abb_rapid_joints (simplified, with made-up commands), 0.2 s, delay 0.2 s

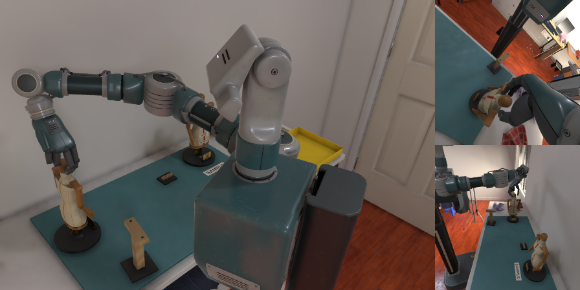R joints 98 15 -91 52 117 -109 -123, 597 -53 289, 19 -4 -98, -94 27 -20, 40, tips 14 19 124, 24 75 125, 7 74 125, -10 40 66, -22 39 60. Torso joints 727. Base. Camera -102 528 891, 34 -77 -54, -90 -43 5
MoveAbsJ [97.8,14.7,-91.2,51.7,117.0,-109.5,-122.8], v10, fine, tool0;
g_MoveTo 40.3;
Set_thumb [14.5,19.2,124.2];
Set_index [24.2,74.8,125.4];
Set_middle [6.7,74.3,125.2];
Set_ring [-9.9,40.0,66.0];
Set_little [-21.6,39.1,59.6];
Set_torso [727.3];
Set_base [0.0,0.0,0.0];

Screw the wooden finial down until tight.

MoveAbsJ [97.9,14.3,-91.4,51.2,116.7,-110.0,-123.1], v10, fine, tool0;
g_MoveTo 32.8;
Set_thumb [15.5,23.7,124.2];
Set_index [24.2,70.3,125.4];
Set_middle [6.7,69.8,125.2];
Set_ring [-9.9,40.0,65.8];
Set_little [-21.5,39.2,59.7];
Set_base [-0.2,0.1,0.0];
